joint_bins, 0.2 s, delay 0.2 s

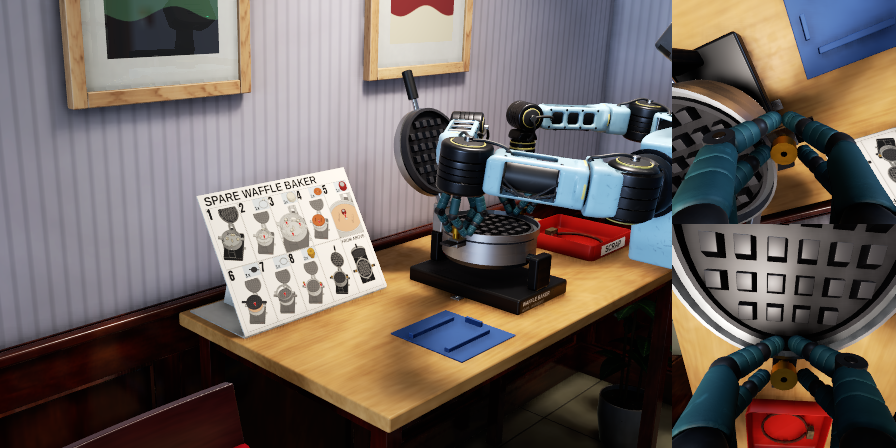R joints 96 32 -90 92 -85 93 -124, 497 -112 174, 0 0 -100, 100 7 0, 2, tips 18 -7 131, 19 12 131, -19 21 131, -19 -22 131. L joints 96 37 -90 97 -85 93 128, 483 132 176, 0 0 -100, 37 93 0, 0, tips 19 6 131, 19 -10 131, -19 -20 131, -19 21 131. Torso joints 663. Base. Camera -495 1502 664, 68 -68 -28, -71 -71 1

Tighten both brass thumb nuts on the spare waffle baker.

128 128 127 123 128 128 198 0 128 127 130 128 132 130 128 135 131 128 122 130 126 128 131 124 125 129 48 0 128 122 124 128 136 123 128 138 124 128 117 123 128 128 128 128
